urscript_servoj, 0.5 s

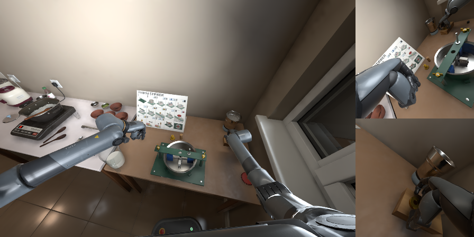R joints 16 24 -7 57 10 -38 28, 611 -434 39, 1 1 -100, 94 -35 1, 26, tips 17 17 108, 27 76 109, 6 44 75, -13 40 67. L joints 26 65 -45 120 53 -48 16, 531 169 249, 0 -1 -100, -76 65 -1, 0, tips 24 -44 81, 23 -47 123, 6 -43 75, -13 -40 67. Torso joints 803. Base. Head -4 46. Camera 129 -5 799, 69 -5 -72, -7 -100 0
servoj([0.2863, 0.4130, -0.1294, 1.0012, 0.1736, -0.6663, 0.4916]) # right
rq_move(185) # right
set_thumb([0.017, 0.017, 0.108]) # right
set_index([0.027, 0.076, 0.109]) # right
set_middle([0.006, 0.044, 0.075]) # right
set_ring([-0.013, 0.040, 0.067]) # right
servoj([0.4503, 1.1410, -0.7941, 2.0916, 0.9286, -0.8460, 0.2848]) # left
rq_move(255) # left
set_thumb([0.024, -0.044, 0.081]) # left
set_index([0.023, -0.047, 0.123]) # left
set_middle([0.006, -0.043, 0.075]) # left
set_ring([-0.013, -0.040, 0.067]) # left
set_torso([0.803])
set_base([0.000, 0.000, 0.0000])
set_head([-0.0722, 0.8022])

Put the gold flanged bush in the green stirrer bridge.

servoj([0.2875, 0.4117, -0.1311, 0.9933, 0.1739, -0.6641, 0.4907]) # right
rq_move(208) # right
set_thumb([0.017, 0.022, 0.107]) # right
set_index([0.026, 0.068, 0.109]) # right
set_ring([-0.013, 0.041, 0.067]) # right
servoj([0.4528, 1.1386, -0.7950, 2.0893, 0.9294, -0.8477, 0.2843]) # left
set_index([0.024, -0.047, 0.123]) # left
set_base([0.000, 0.000, 0.0002])
